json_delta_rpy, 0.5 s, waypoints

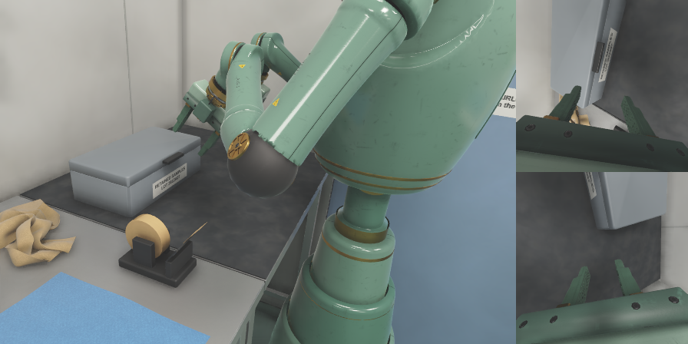R 398 -136 171, 42 -3 -91, 91 -6 42, 43. L 401 108 178, 54 -5 -84, -84 7 -55, 67. Base. Camera 57 779 455, 24 -88 -42, -95 -30 9

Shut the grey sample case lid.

{"right": {"position": {"x": 0.2, "y": -0.1, "z": -0.1}}, "left": {"position": {"x": -10.8, "y": 12.0, "z": 11.8}, "rotation": {"roll": 0.4, "pitch": 1.8, "yaw": 0.2}, "grip": 0.64}}
